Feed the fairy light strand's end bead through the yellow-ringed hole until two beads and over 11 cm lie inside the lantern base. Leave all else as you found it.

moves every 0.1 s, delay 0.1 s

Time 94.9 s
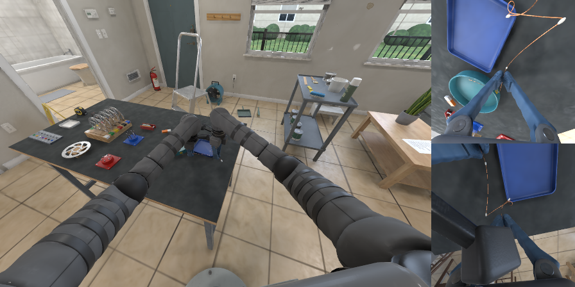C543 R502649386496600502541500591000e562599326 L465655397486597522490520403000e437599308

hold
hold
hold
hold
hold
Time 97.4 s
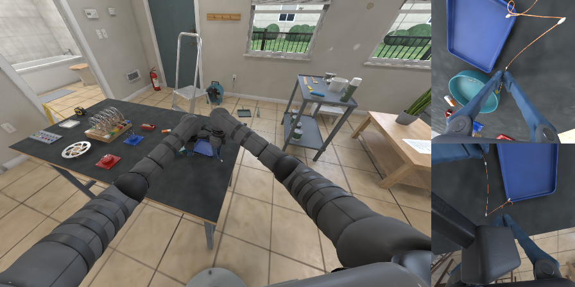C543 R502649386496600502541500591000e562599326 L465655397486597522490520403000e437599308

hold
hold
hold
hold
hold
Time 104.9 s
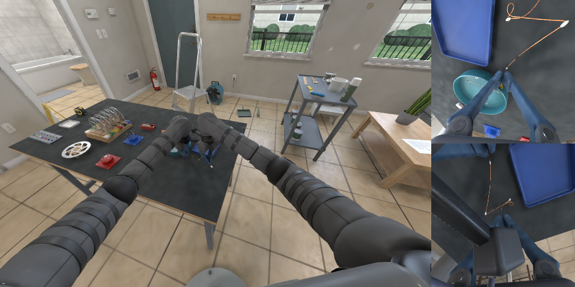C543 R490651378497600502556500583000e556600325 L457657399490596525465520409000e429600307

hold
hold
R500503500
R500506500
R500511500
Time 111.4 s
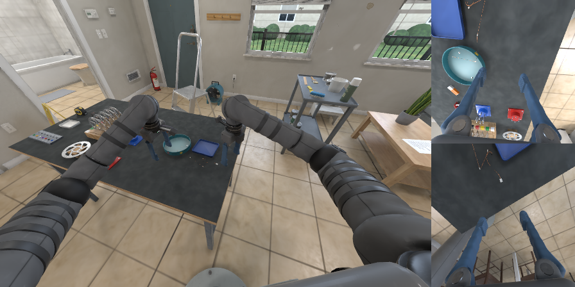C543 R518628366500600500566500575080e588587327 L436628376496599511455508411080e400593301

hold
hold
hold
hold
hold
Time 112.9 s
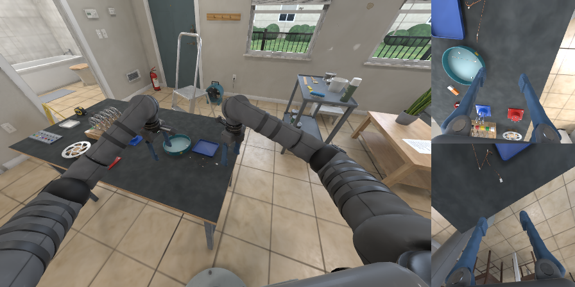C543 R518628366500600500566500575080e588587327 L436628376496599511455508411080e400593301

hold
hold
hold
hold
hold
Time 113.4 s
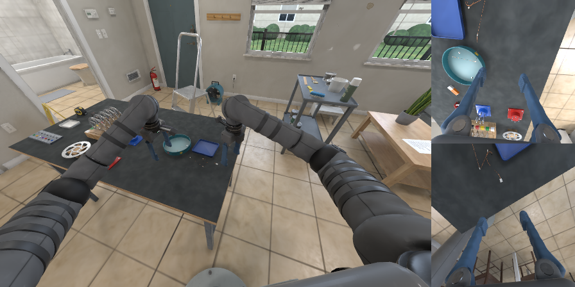C543 R518628366500600500566500575080e588587327 L436628376496599511455508411080e400593301

hold
hold
hold
hold
hold
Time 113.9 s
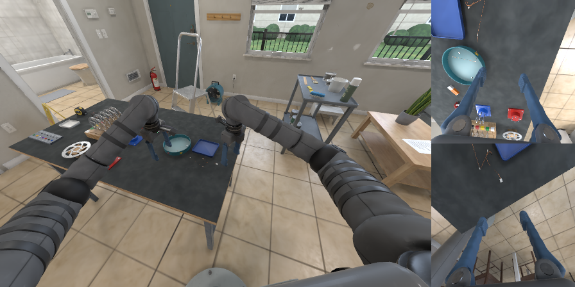C543 R518628366500600500566500575080e588587327 L436628376496599511455508411080e400593301

hold
hold
hold
hold
hold
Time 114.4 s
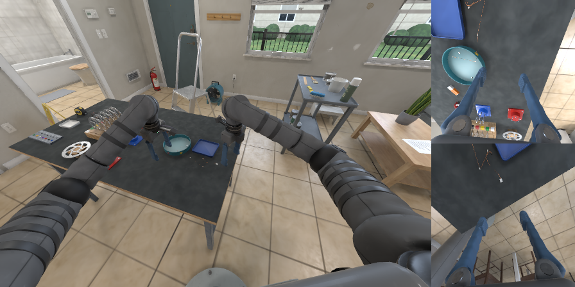C543 R518628366500600500566500575080e588587327 L436628376496599511455508411080e400593301

hold
hold
hold
hold
hold
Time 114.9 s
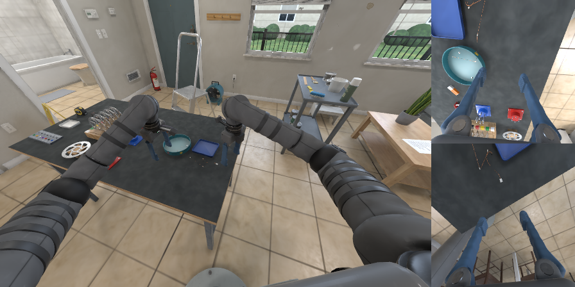C543 R518628366500600500566500575080e588587327 L436628376496599511455508411080e400593301

done
